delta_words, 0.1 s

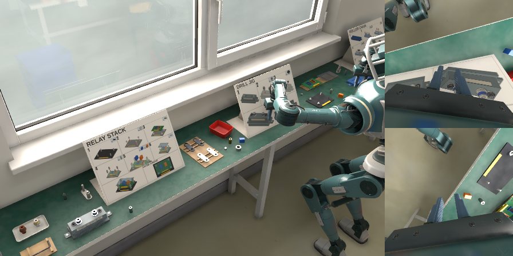R 994 1099 1837, -1 100 0, -99 -1 15, 28. L 434 1136 1560, -2 100 5, -99 -1 -16, 28. Base. Camera 1229, 0 61 79, 100 0 0

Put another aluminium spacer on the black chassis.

R right 0 L left 49 down 1 near 23 tipnear 1 ccw 4 B500500500
